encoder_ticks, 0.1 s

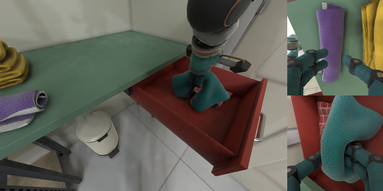R joints 96 56 -115 124 58 -87 -21, 393 -303 850, 27 -54 -79, -37 71 -61, 24, tips 0 -24 145, 12 17 146, -12 17 147. L joints 119 89 -112 127 99 -68 -115, 374 297 998, 10 2 -100, 98 15 10, 25, tips 0 22 145, 12 -20 146, -12 -20 147. Torso joints 482. Base. Head -18 45. Camera 186 -25 1040, 67 -22 -71, -31 -95 0
3141,2687,737,3455,2706,1061,1810,24,0,-24,145,12,17,146,-12,17,147,3402,3065,773,3494,3169,1271,734,25,0,22,145,12,-20,146,-12,-20,147,482,0,0,2048,1842,2560

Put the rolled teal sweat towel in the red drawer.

3133,2659,744,3457,2711,1046,1837,23,0,-24,145,12,16,146,-12,16,147,3402,3065,773,3494,3169,1271,734,24,0,21,145,12,-20,146,-12,-21,146,482,0,0,2048,1842,2560
